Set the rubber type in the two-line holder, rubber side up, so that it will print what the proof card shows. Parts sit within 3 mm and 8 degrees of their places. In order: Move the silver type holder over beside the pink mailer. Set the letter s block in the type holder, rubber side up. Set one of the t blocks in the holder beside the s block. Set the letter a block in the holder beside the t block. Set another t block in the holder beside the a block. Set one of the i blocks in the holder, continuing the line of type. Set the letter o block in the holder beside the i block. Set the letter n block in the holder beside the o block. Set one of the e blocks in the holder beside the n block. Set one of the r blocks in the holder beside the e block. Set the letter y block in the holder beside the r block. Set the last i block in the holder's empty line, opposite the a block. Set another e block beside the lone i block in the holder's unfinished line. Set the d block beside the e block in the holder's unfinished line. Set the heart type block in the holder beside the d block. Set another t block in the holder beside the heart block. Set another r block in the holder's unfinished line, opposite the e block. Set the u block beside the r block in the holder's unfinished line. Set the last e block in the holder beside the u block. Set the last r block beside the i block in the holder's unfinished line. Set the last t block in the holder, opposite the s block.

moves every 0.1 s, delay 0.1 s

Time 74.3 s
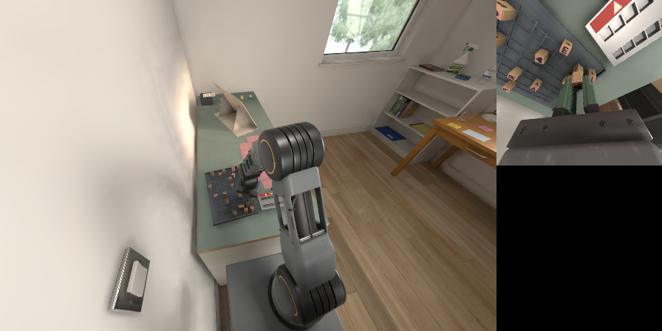C546 R508668357499600500588501453014e524551308 E489546

R570503507500542499500
R568504507500541499500
R563506506500538499500
R553507505500532499500
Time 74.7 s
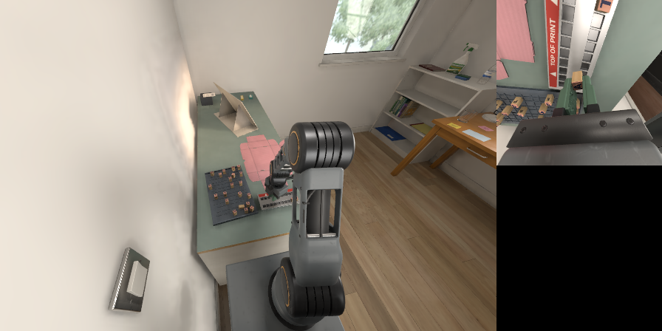C546 R537670360499600500545500411014e537551311 E489546

R537505504500522499500
R523503503500513500500
R510502501500506500500
R503501501
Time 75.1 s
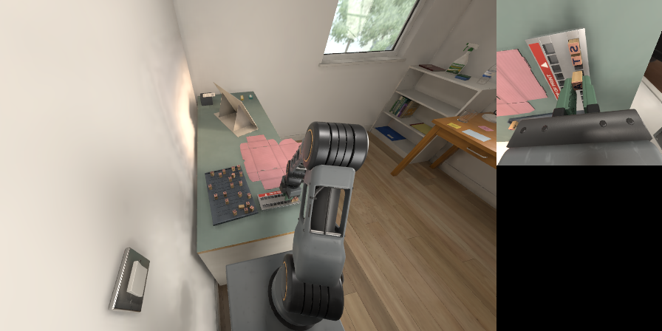C546 R548671361499600500522500403014e542553313 E489546

hold
R500500500500500500500
hold
R500502499
R500505499
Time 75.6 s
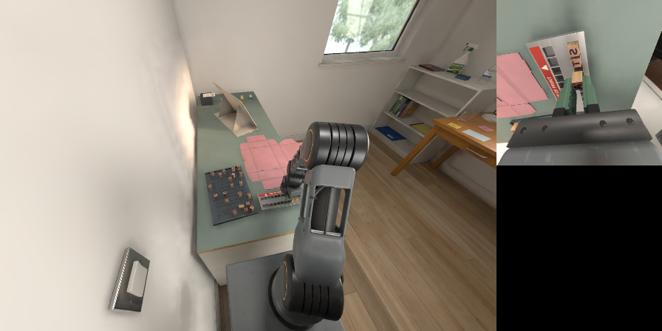C546 R549672361500600500522500402014e543553313 E489546

R501507499
R501508500
R500508500
R499508500
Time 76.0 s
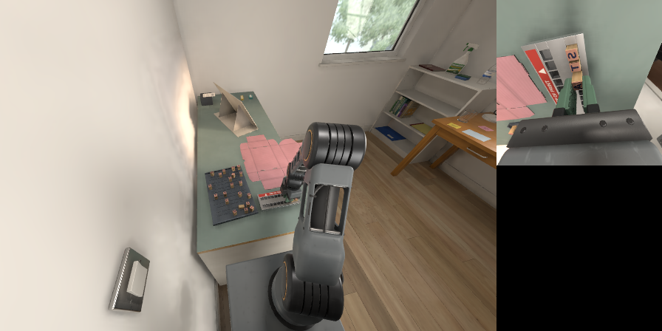C546 R549675361500600500522500403014e543554314 E489546

R500508500
R500508500
R500508500
R500508499
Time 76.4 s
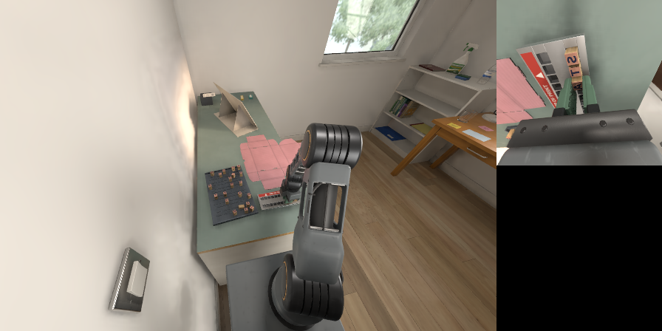C546 R549678361500600500522501403014e543557317 E489546

R500505499
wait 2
R500500499500500500510
R500500499500500500507
hold
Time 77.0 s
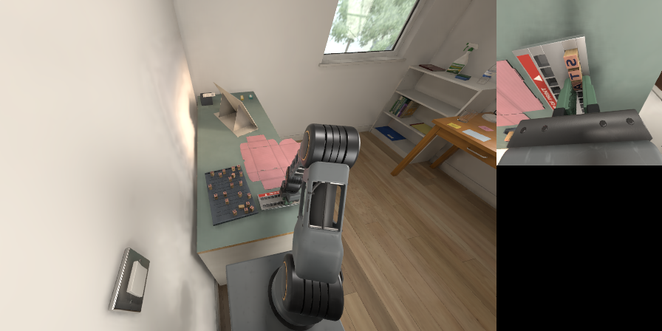C546 R549680361500600501522501403014e543557318 E489546

hold
hold
hold
R500495501
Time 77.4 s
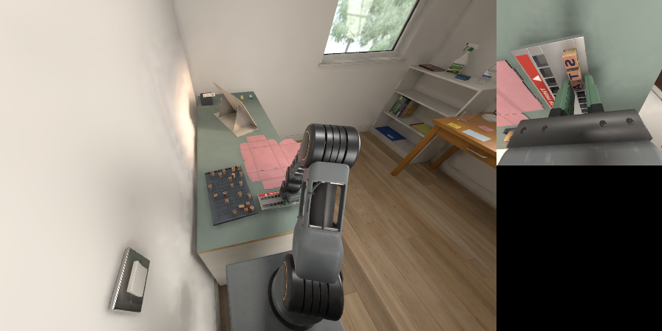C546 R549680361500600500522500403021e543557318 E489546

R500486501
R497483502500498500500
R491487505500496500500
R481491512500490500500
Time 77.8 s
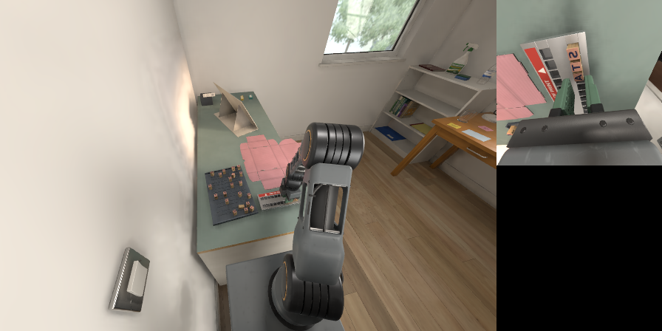C546 R547674362500600500525500403021e542554315 E489546

R470493520501484500500
R459495526501478500500
R451497531501473500500
R446499534501470500500
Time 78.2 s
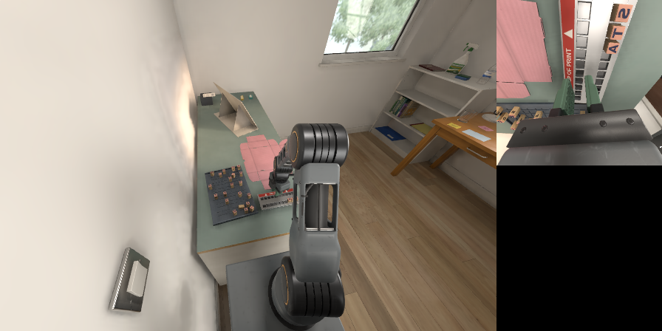C546 R533672371500600501550501413021e536556316 E489546

R445500535501470500500
R445500535501470500500
R444501536502470500500
R445501535502470500500
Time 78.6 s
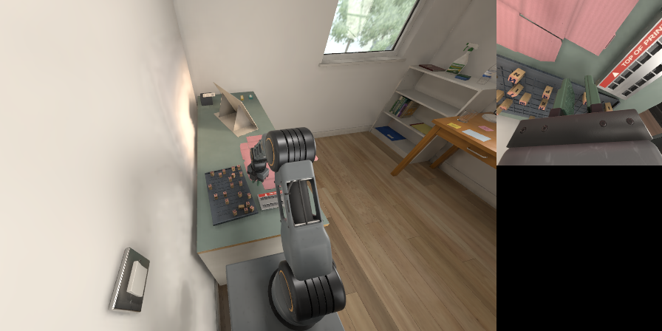C546 R506672388499600503586502449021e522566325 E489546

R445501535502469500500
R445502535502470499500
R445504535502470499500
R449506533501472499500
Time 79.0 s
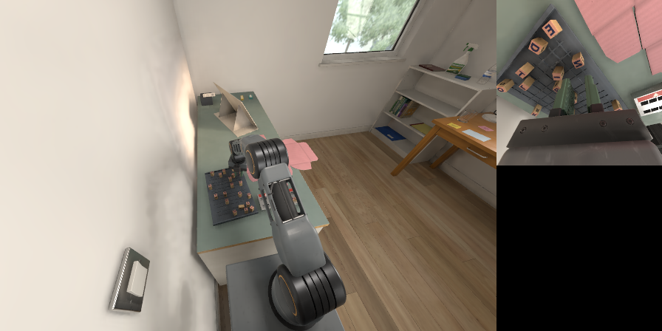C546 R484672401499600504599501487021e513577330 E489546

R457508529501476500500
R467507522501481500500
R478505515501487500500
R488503509501493500500
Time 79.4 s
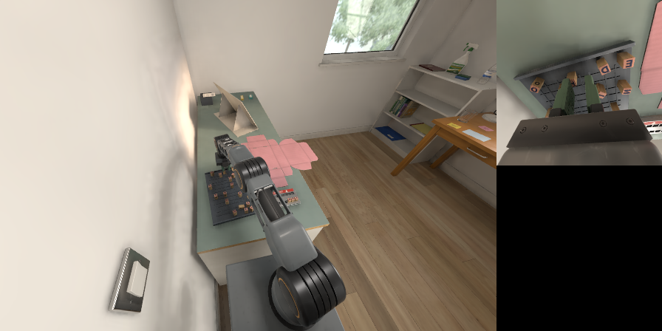C546 R466675412499600505597500522021e502604336 E489546

R496501504
R499500501
hold
hold
R499501501502500501500
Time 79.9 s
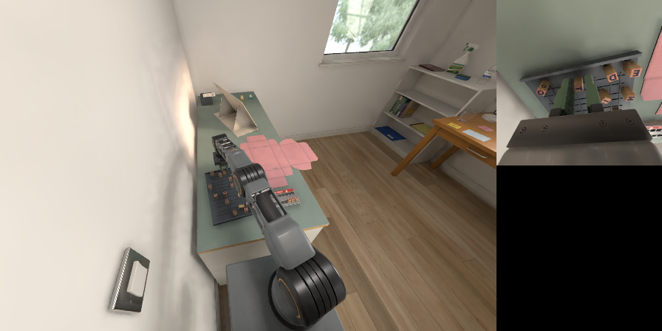C546 R464675413499600505597500525021e502608336 E489546

R497503501
R497506501501500500500
R499509501
R500509501
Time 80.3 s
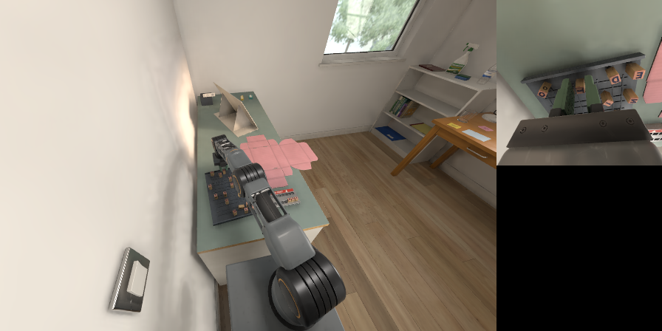C546 R463677413498600507597500525021e501608336 E489546

R501509500500500500488
R500505501
hold
hold
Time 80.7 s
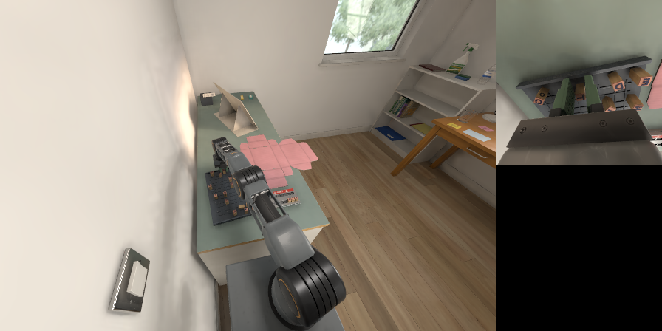C546 R463680414498600507597500525021e501611336 E489546

hold
hold
R500499500
R500494500
R500488500
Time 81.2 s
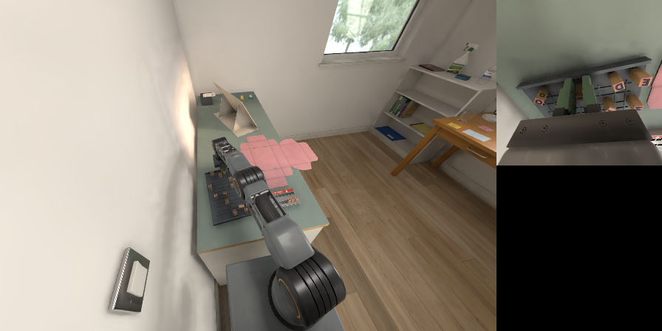C546 R463679414498600507597500525014e501611336 E489546

R500480500
R501476499
R505482496500497500500
R512490492500493500500
